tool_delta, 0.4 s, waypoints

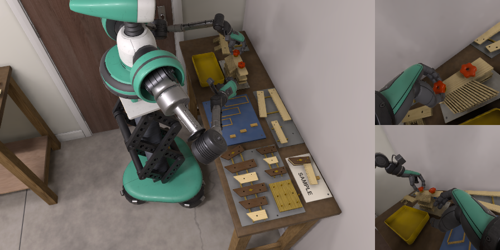R 134 1054 1019, -20 54 82, 92 -19 35, 32, tips 15 23 124, 24 70 126, 6 70 125, -10 41 66, -21 39 59. L 223 1059 1253, 0 100 -1, -98 0 -20, 29, tips 16 -24 124, 24 -67 125, 6 -68 125, -10 -43 56, -22 -41 51. Base. Camera 2033, -3 81 59, 100 4 0

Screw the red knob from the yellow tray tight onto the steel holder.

R500500500500500500499t500500500i500500500m500500500r500500500l500500500 L500500504499500531485t501477493i498512496m500510496r500500500l500500500
